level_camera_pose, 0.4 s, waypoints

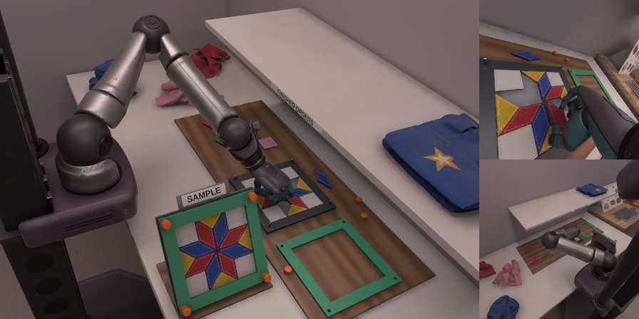R 144 824 829, 1 100 2, 95 -1 -31, 18, tips 17 23 107, 18 68 108, 6 45 65, -10 42 57, -22 42 52. Base. Camera 851, 4 64 77, 100 -7 0
R536706457501600502595499469018t500500500i500500500m500500500r500500500l500500500 B500500500

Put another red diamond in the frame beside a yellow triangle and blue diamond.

R536708457501600502595500468003t500503498i501496498
